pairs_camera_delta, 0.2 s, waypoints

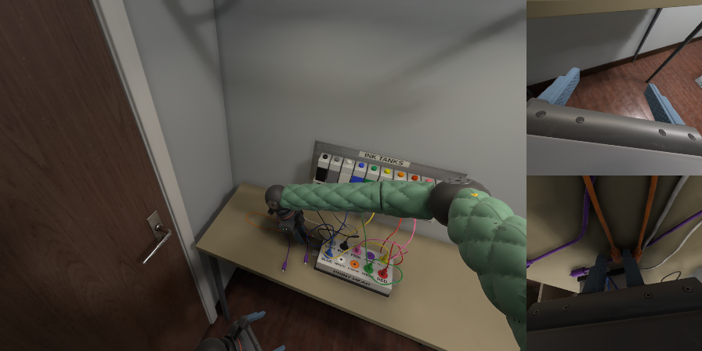R 150 238 956, 49 78 39, 41 -60 69, 26. L 21 476 765, 74 8 67, 52 56 -65, 100. Base. Camera 1672, 0 -76 -65

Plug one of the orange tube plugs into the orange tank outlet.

R: position x=+0 y=-1 z=+0 grip=-26 | L: position x=+0 y=+0 z=+0 rotation rx=+0.0 ry=-0.4 rz=-0.3 | base forward=+0 left=+0 turn_left=+0.0
